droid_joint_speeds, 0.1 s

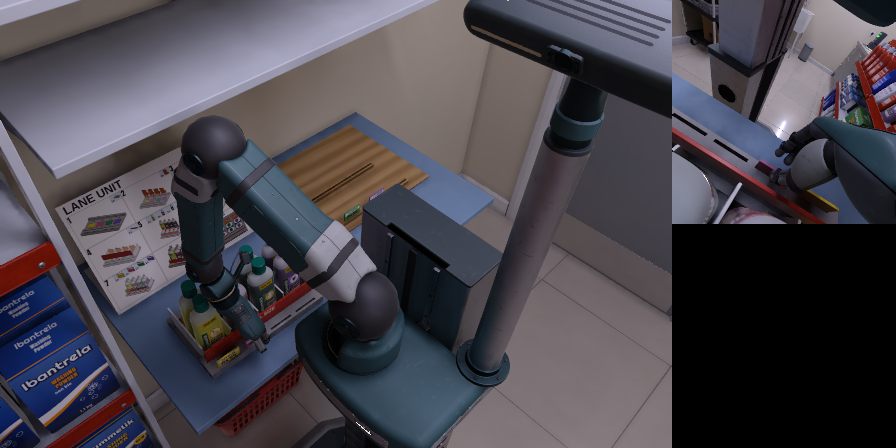R joints 75 47 123 36 -157, 107 -283 916, -20 -18 -96, 6 98 -20, 20, tips 14 37 125, 23 74 129, 4 71 125. Torso joints 796. Base. Camera 457 353 2022, -47 -50 -72, -73 68 1

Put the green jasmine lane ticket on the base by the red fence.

[-0.23, -0.39, 0.21, 0.45, 0.01, 0.81, 0.000, 0.000, 0.000, 0.000, 0.000, 0.000, 0.000, 0.000, 0.000, -0.001, 0.000, 0.000, 0.00]
